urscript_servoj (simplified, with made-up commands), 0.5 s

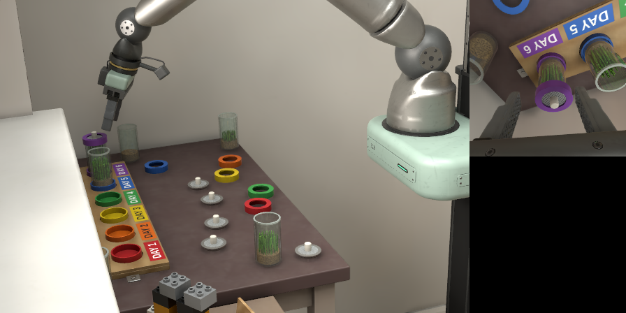R joints 11 45 -14 79 16 38 -11, 686 -231 140, 31 -11 -94, 33 94 0, 62. Torso joints 479. Camera 842 1422 659, -24 -90 -36, -96 28 -5
servoj([0.1941, 0.7812, -0.2412, 1.3830, 0.2732, 0.6706, -0.1908])
rq_move(112)
set_torso([0.479])

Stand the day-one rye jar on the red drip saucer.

servoj([0.2575, 0.7889, -0.3274, 1.4641, 0.3192, 0.5393, -0.0632])
